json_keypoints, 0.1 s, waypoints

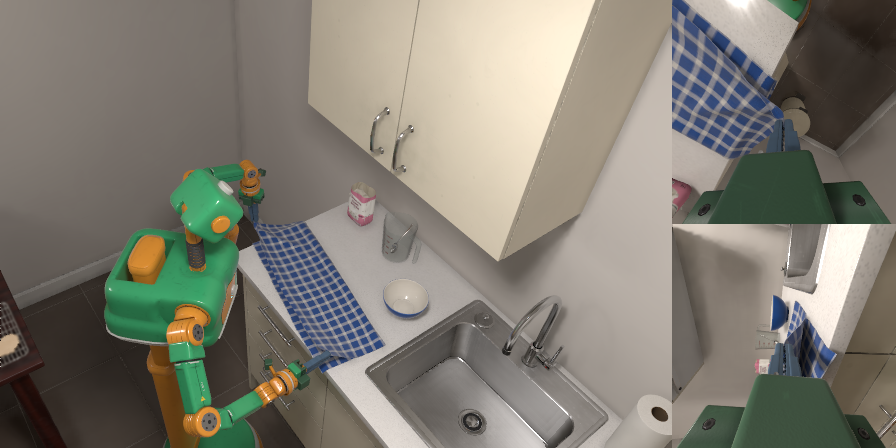R 418 -18 63, 62 77 -14, -8 -11 -99, 1. L 75 505 69, 6 4 -100, -98 17 -5, 2. Camera 493 -1044 1597, -6 72 -69, 99 14 7
{"right": {"points": [342.6, -110.7, 79.5, 418.4, -17.2, 73.7, 416.7, -19.6, 52.5]}, "left": {"points": [68.4, 499.9, 188.8, 64.7, 506.7, 68.6, 86.2, 503.0, 69.7]}}

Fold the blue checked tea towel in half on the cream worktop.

{"right": {"points": [329.3, -123.2, 29.2, 402.1, -27.3, 32.2, 401.5, -28.3, 12.3]}, "left": {"points": [65.0, 497.8, 141.4, 57.0, 500.7, 21.3, 76.6, 496.6, 21.5]}}
